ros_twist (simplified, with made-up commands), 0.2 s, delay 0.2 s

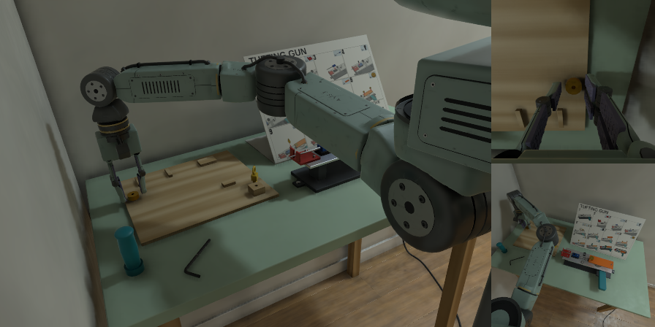R 829 210 38, 0 -1 -100, 17 99 -1, 37. Base. Camera 58 382 457, 75 -48 -46, -58 -81 -9

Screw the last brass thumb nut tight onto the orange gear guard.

twist: {linear: {x: 0.000, y: 0.000, z: 0.000}, angular: {x: 0.00, y: 0.00, z: 0.00}}
gripper: {position: 0.037}
cmd_vel: {linear: {x: 0.000, y: 0.000}, angular: {z: 0.00}}
